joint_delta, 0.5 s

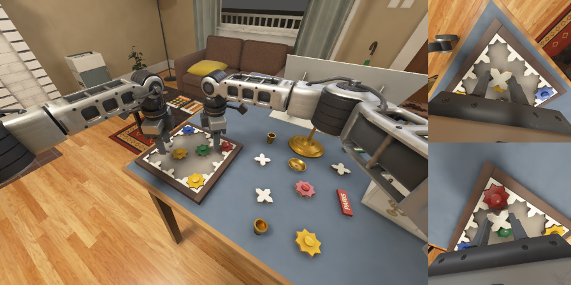R joints 84 18 -90 65 85 -86 -44, 547 -96 53, 0 0 -100, -100 -2 0, 40. L joints 81 15 -83 65 -100 91 124, 542 75 66, 0 0 -100, 96 -27 0, 40. Torso joints 361. Base. Camera 122 -15 441, 73 -13 -67, -18 -98 0

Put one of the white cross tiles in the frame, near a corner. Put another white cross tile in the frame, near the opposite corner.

R500500500500500500500490 L489499503497489495654460
